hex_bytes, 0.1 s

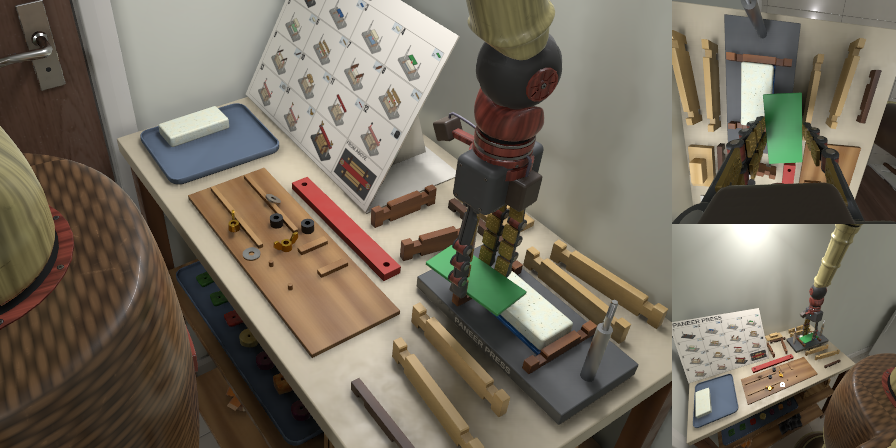R 177 624 634, -1 100 -1, -75 -1 -66, 56. Camera 732, 0 66 75, 100 0 0

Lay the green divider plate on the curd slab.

89576380F7F880A8869EF
